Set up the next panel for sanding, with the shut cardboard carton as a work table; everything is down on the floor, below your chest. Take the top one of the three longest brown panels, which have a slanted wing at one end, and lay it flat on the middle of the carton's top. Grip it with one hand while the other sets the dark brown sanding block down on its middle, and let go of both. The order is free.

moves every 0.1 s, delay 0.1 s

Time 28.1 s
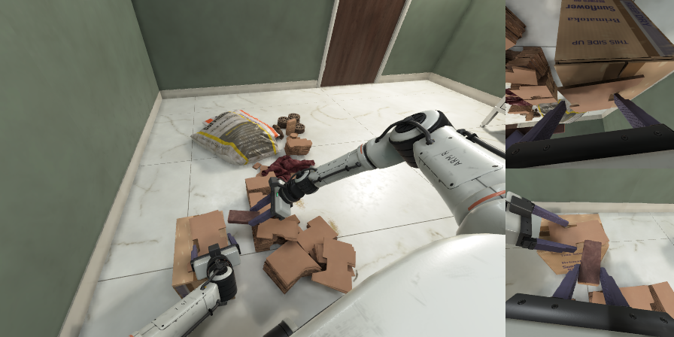C542 R498662362436577505507500600048e577552329 L462675344472563573407500464116e439599243 E470542

hold
L500500500499500500460
L500500500500500500460
L500500500500500500460
hold
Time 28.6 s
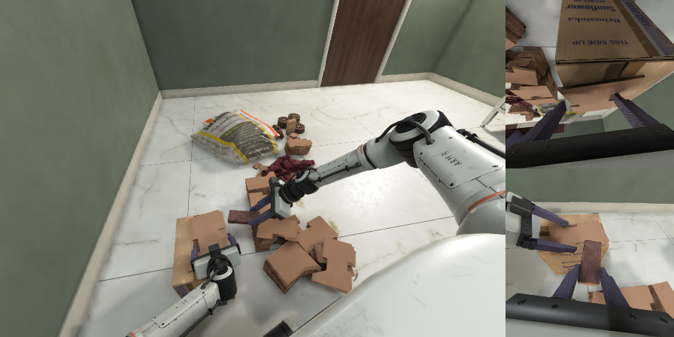C542 R498662362436577505507500600048e578552329 L462675344472563573407500464114e438599244 E470542

L500499500500500500460
L500499500500500500490
L500500500500500500490
L500500500500500500490
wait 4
R488501497 L497497498500502500500
R475502493 L495495495500505500500
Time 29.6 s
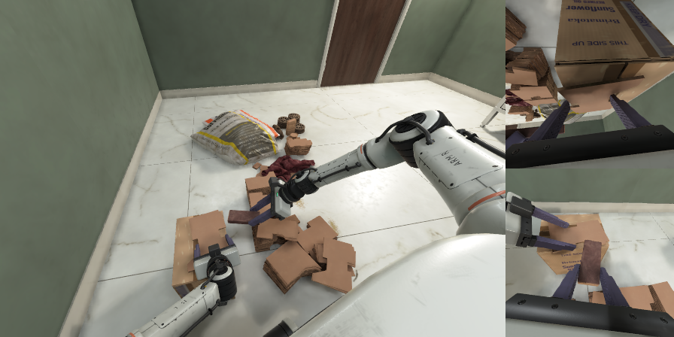C542 R498662362436577505507500600048e578552329 L462675344472563572407500464097e438599243 E470542

R463504488 L491495493500509500500
R456505486 L489497490501511500500
R451505485 L489500489501511500500
R451505485 L491502490500509500500
R451507485 L494503494500506500500
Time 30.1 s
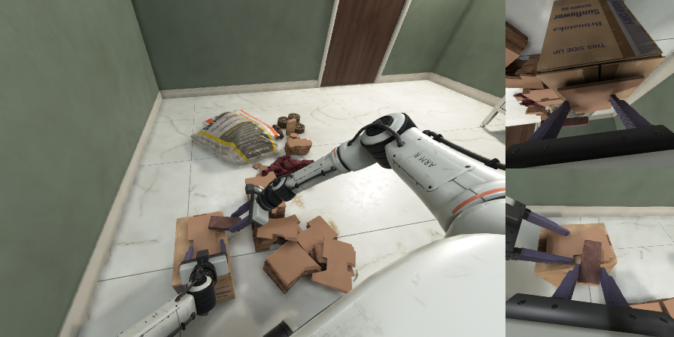C542 R477665356436577505507500600048e563555331 L458674339484563576402500480097e423598238 E470542

R454509485 L497504498
R466513485
R480516487
R491514491
R498509495
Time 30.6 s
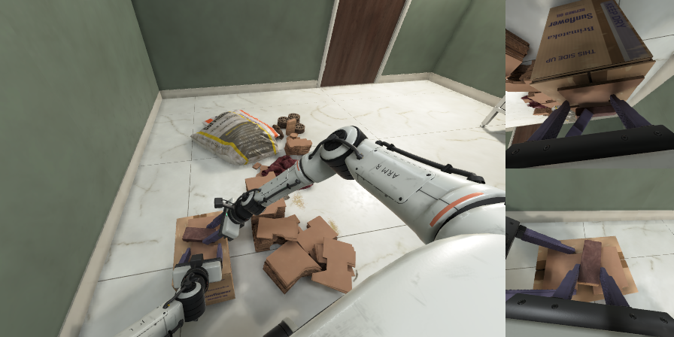C542 R456671348436577505507500600048e546562330 L456675338488563577401500485097e420598236 E470542

R500504498
hold
hold
R500500500
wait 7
R500500500500500500517
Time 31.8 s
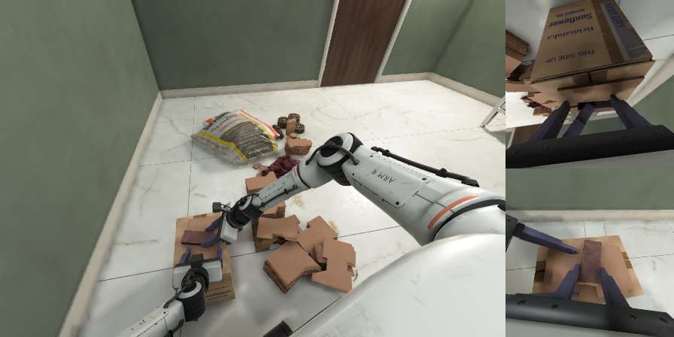C542 R456673347436577505507500600048e545564329 L456675338488563577401500485097e420598236 E470542

hold
hold
hold
hold
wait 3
R500497500
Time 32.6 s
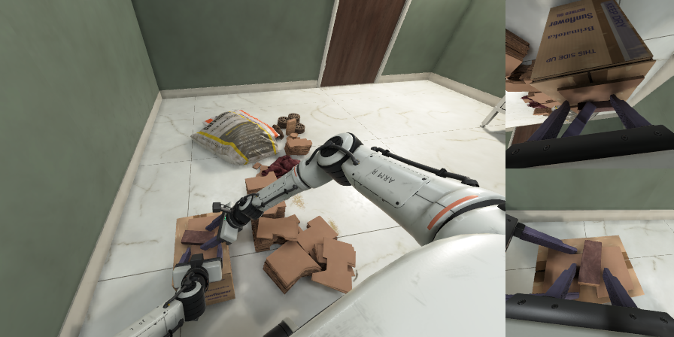C542 R456673347436577505507500600065e545564329 L456675338488563577401500485097e420598236 E470542

R502488500
R507476501 L500500499500501500519
R516465503
R525460505 L500500500
R532461506
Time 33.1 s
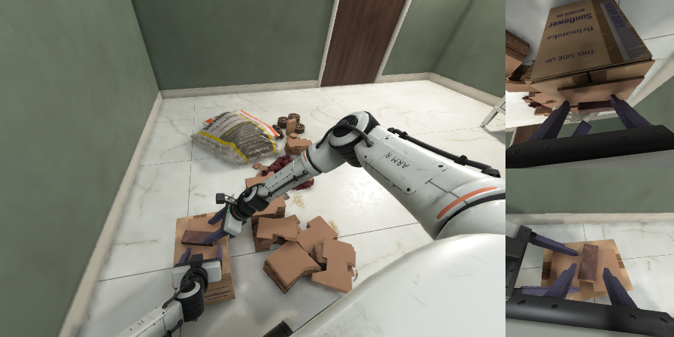C542 R461661347436577505508500600065e550554332 L456675338489563577401500486097e419598236 E470542

R535465507 L500497500
R531471506 L500488499
R524478505 L499478498
R513489503 L495467497
R504497501 L489460495e474485498
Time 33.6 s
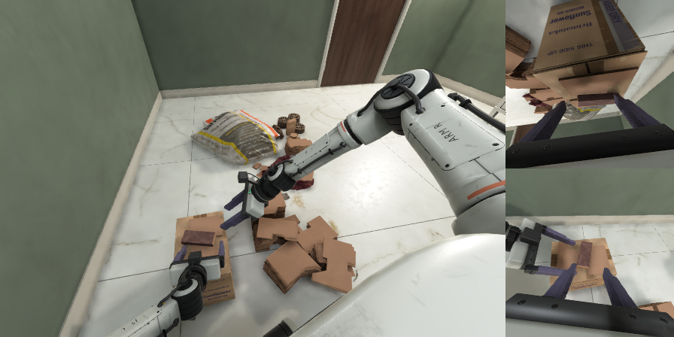C542 R476645351436576505508500600065e566537333 L456668337489563577401500486116e416597235 E470542

L481461492e469482494
L474465490e468482490
L475472491e473484489
R500500500 L481479493e481488491
L489490496e491494495
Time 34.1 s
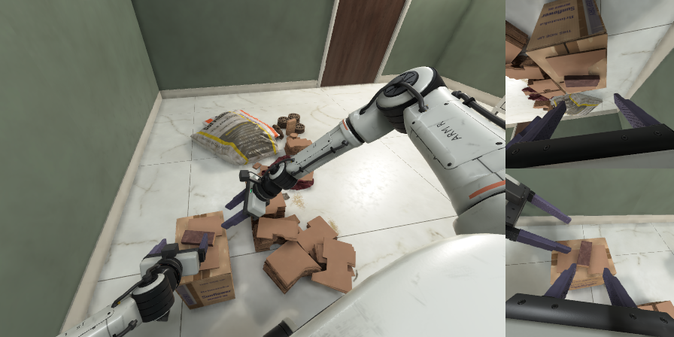C542 R476645351436577505507500600065e566536333 L445649333489563577401500486116e401588231 E470542

Le498498499
hold
hold
hold
L500500500
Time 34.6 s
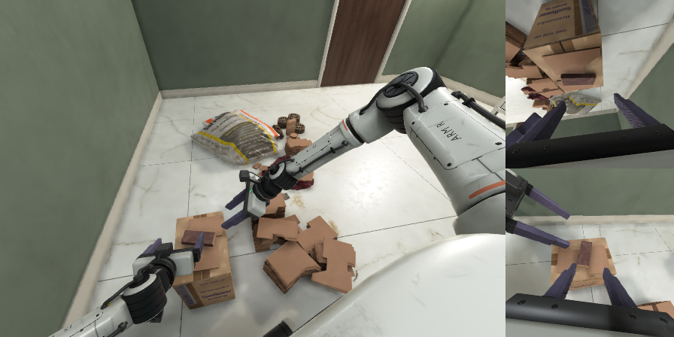C542 R477645351436577505507500600065e566536333 L443648332489563577401500486116e398586230 E470542

hold
hold
hold
hold
hold
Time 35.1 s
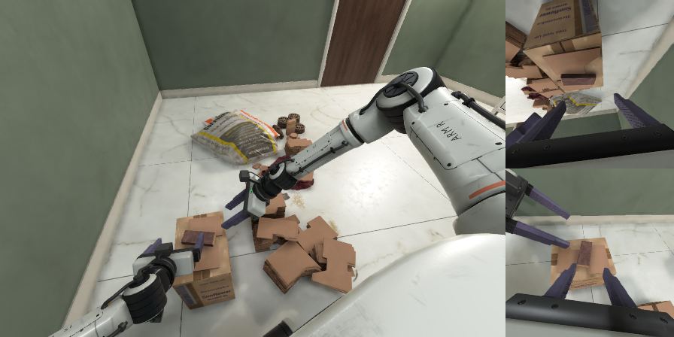C542 R477645351436577505507500600065e566536333 L443648332489563577401500486116e398586230 E470542

done
